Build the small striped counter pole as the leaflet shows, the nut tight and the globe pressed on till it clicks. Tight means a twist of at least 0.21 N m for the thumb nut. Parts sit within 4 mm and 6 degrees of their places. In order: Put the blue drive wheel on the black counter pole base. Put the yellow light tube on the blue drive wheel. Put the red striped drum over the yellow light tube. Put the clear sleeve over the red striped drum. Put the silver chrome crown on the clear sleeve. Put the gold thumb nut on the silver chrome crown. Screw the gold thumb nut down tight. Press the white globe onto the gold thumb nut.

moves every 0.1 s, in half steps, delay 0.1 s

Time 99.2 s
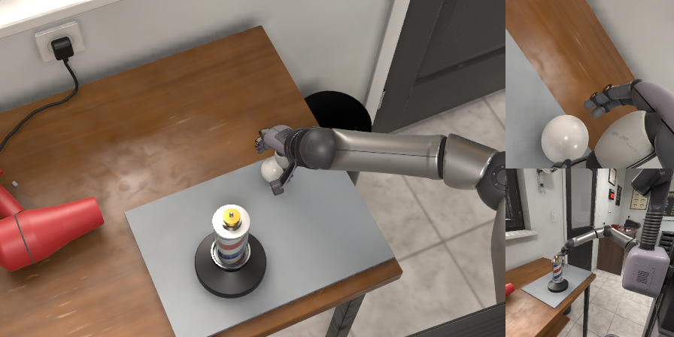C561 R518831432500600500444500583062t513502604i520577606m505577605r492534556e599763388

R499518497t499505500i500496500m500495500
Rt499505500m500495500
Rt500505500i500496500m500495500
Rt500504500i500496500m500495500
Rt500499500i500496500m501500500
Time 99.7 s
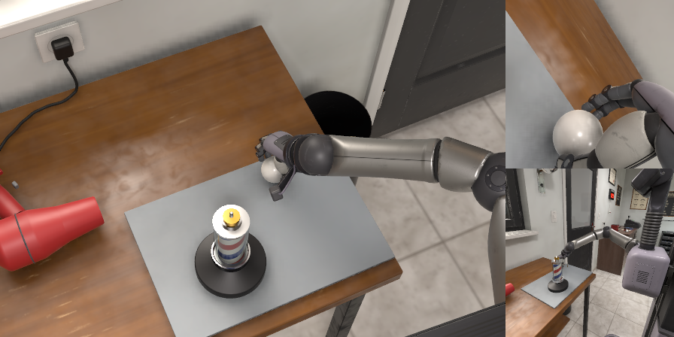C561 R518835432500600500444500583048t512509604i520571606m505569605r492534556e598765388

Ri500496500m500501500
Ri500495500
Rt500501500i500500499m500499500
R499490497t500507500i500499500m500497500r500500499
R499472497t501511499i500498499m500495499r500500497
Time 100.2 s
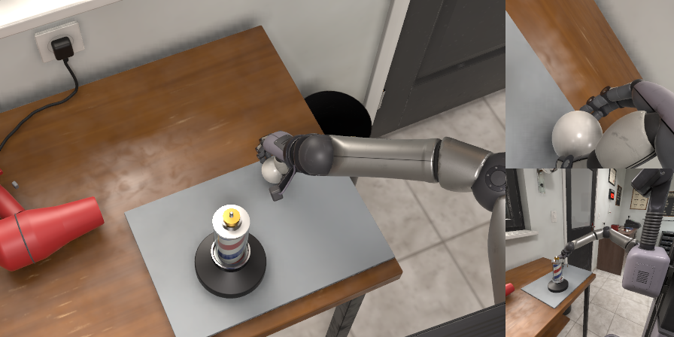C561 R518835432500600500444500583047t512508604i520566606m505569605r492534556e598765388

R498442493500496500500t501513499i500495500m500494499e514484497
R494412487500488500500t501511499
R490390475500480500500t501512499i499493500m500493499r500500498
R485376465500474500500i499493499r500500498
R481372453500472500500r500500498e516458485
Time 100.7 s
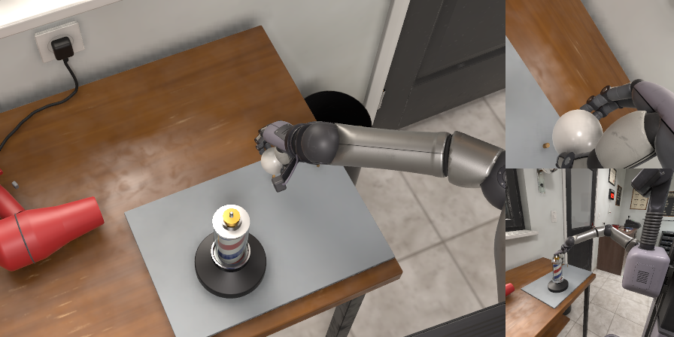C561 R517823431500600500440500580044t513511605i520567606m505567605r492534553e601760387

R477372445500472500500r500500498e512462483
R474376437500472500500e506464483
R470382430500472500500r500500498
R464390421500470500500
R460398411500470500500
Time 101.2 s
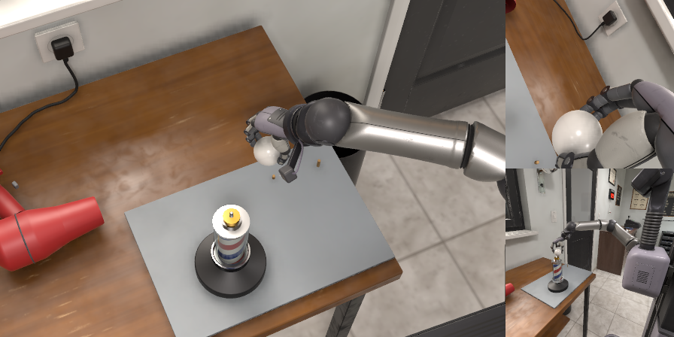C561 R513796420500600500425500566043t513510605i520566605m505567605r492534550e603752383

R457412402500472500500r500501498
R452430391500472500500e473470482
R454452392500474500500e471478485
R455476401500476500500
R465494419498482499500r499501500
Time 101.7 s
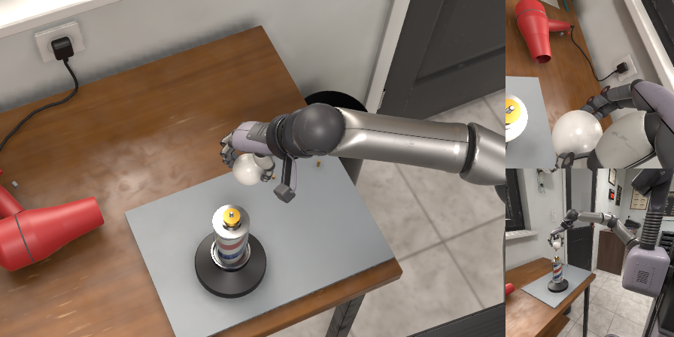C561 R504779400500600500413499549043t513510605i520566605m505567605r492535547e599744379

R474502442498488499500
R484504462
hold
hold
hold
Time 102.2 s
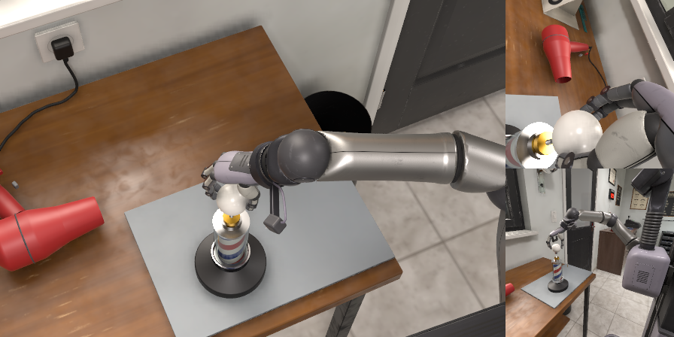C561 R499779388500600500409500541043t513510605i520566605m505567605r491536547e595743377

hold
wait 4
R498506499
R498510499
R501516498
R501516498
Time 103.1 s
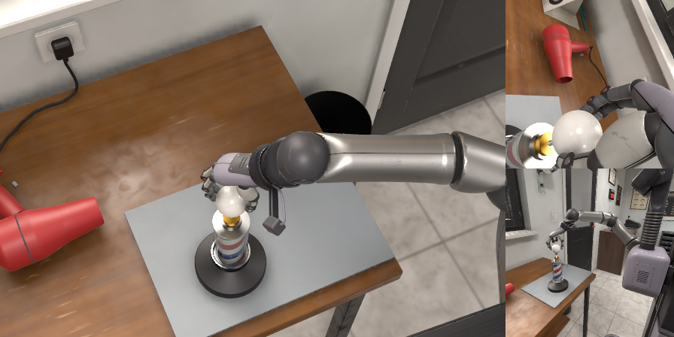C561 R498780388500600499409500541043t513510605i520566605m505567605r491536547e595743377

R501516498
R499514497
R499510497
Rt500513499
hold
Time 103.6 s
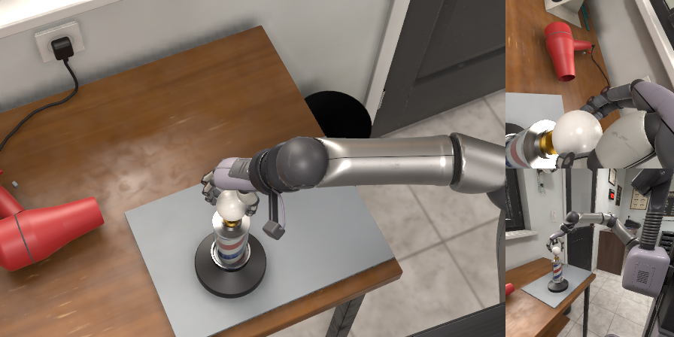C561 R499783388500600500409500541043t513510605i520566605m505566605r491536547e595743378

hold
R500500500t500517497i499493499m500493498
Rt502529493i499487498m500487496r500500501
R498502499t504540486i498481496m499481494
R499502497r501500500
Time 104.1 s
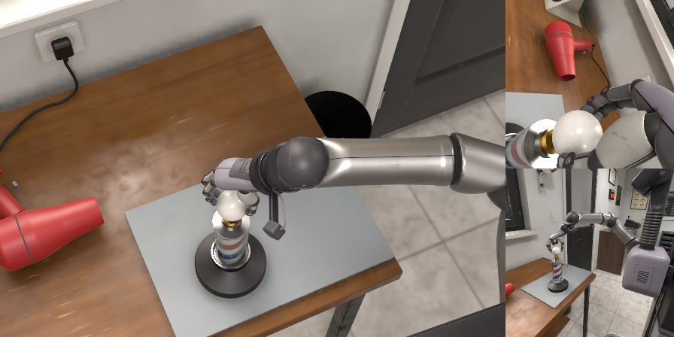C561 R499783388500600499409500541042t512511605i520565605m505566605r491536548e595744378

R498506499t504540485i498479495m499480493r500500499
R498506499
R498510499
R496512499
R496514499
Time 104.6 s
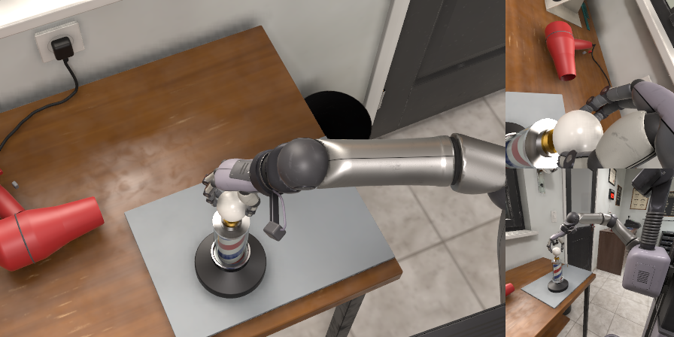C561 R499784388500600499409500541041t512512604i520565605m504566605r491536547e595744378

R498516499
R497518501
R497520501
R497520501
R497522501
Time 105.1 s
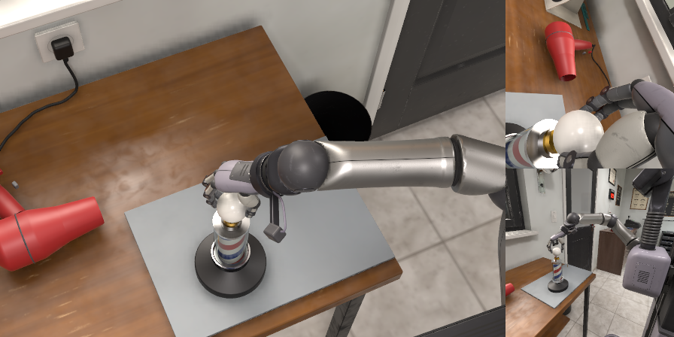C561 R499784387499600500409499541041t512512604i520565605m504565604r491536547e595744378

hold
hold
R497512503e500510506
R497506503
R497500503
R497496501
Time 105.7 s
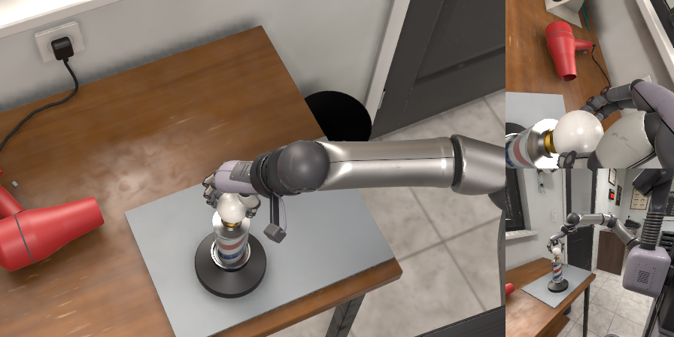C561 R499785387499600500409500541041t512511604i520565605m504565604r491536547e595744379

R497494501
R497492501
hold
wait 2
R500496500t502522496i499490499m500490498
R501496498t499500500i500500501m500499500
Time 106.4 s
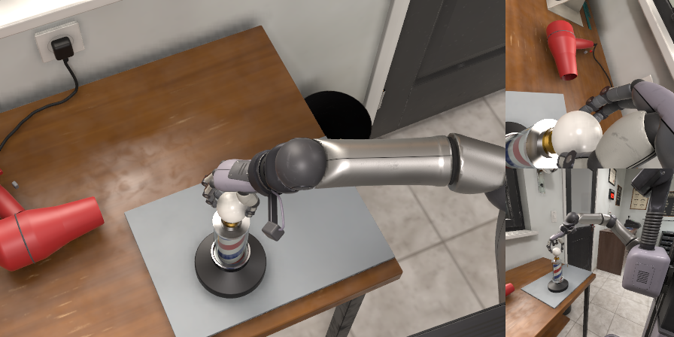C561 R499784388501600499409501541041t512511604i520564605m504565605r491536547e595744378

R501500498t500499500i500501500m500501500
Rt500498499i500502499m500502499
R501500498t500497499i500503499m500503499
R501494498t500492500i500507500m500507500r500499502
R499478497t500486500i499516500m500516500r500499504
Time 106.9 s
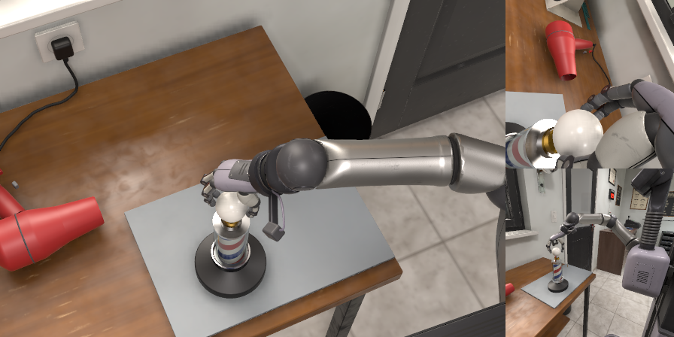C561 R499784388500600499409500541049t512508604i520569605m504569605r491536547e595744378

R499460497t500490500i500512500m501512500r500499504
R500440500t500495500i500505499m501505500r500499505
R505430510r501499504
R517438536t500501500r501499504
R529454561e514510509
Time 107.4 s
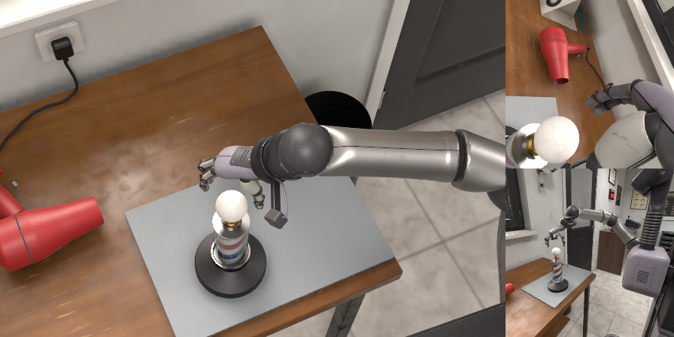C561 R499774389500600500409500541072t512496604i520581605m505581605r492534554e595742377

R536472579r500500501e518520515
R536486579e517522517
R529492561
R521496542
R511496523
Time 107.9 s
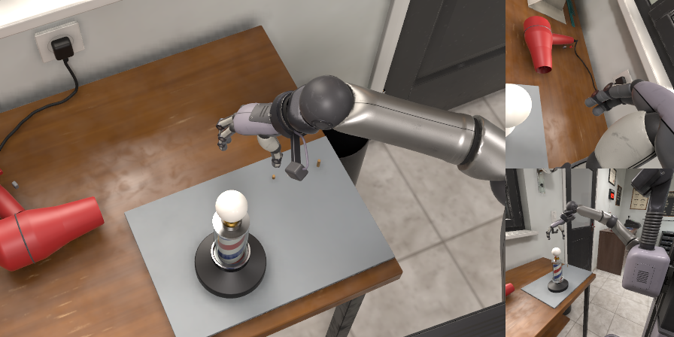C561 R506769404500600499409500541071t512498604i520581605m505581605r492534555e598744379

hold
hold
hold
hold
hold
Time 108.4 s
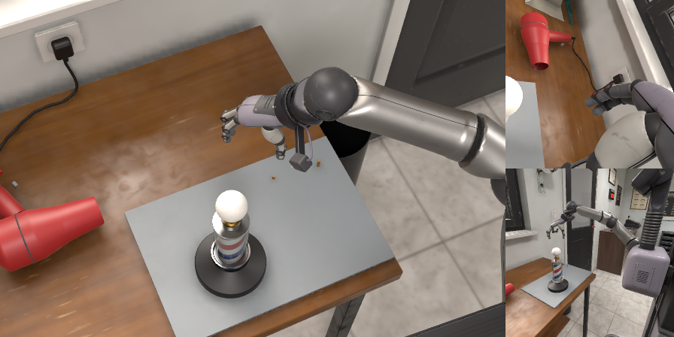C561 R507769406500600499409500541071t512498604i520581605m505581605r492534555e598745379

hold
hold
hold
hold
hold
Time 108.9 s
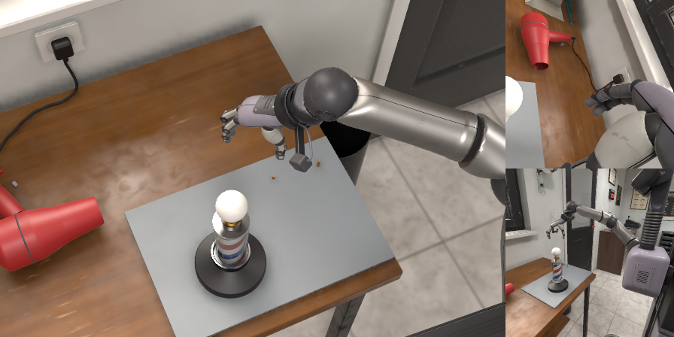C561 R507769406500600500409500541071t512498604i520581605m505581605r492534555e598745379

done
